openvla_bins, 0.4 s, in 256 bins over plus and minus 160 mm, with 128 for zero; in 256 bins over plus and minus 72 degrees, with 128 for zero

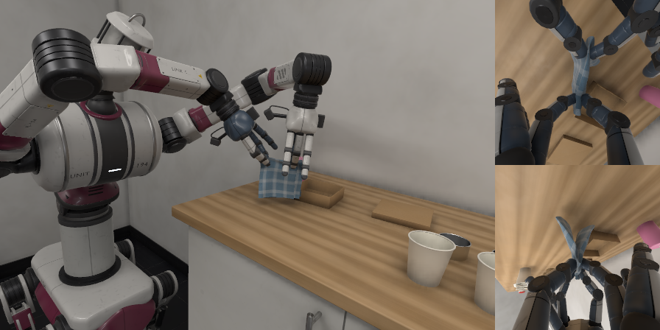R 47 -17 811, 61 77 21, 14 -36 92, 0, tips 0 -9 146, 23 89 140, 0 9 148, -23 78 145. L 122 -9 795, -12 92 37, 13 -35 93, 1, tips 0 13 146, 23 -94 136, 0 -6 148, -23 -91 139. Camera 315, 5 -97 -25

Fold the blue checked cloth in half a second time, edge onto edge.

128 126 130 128 128 127 0 128 128 128 128 128 128 128 128 128 128 128 128 128 126 130 128 128 127 0 128 128 128 128 128 128 128 128 128 128 128 128
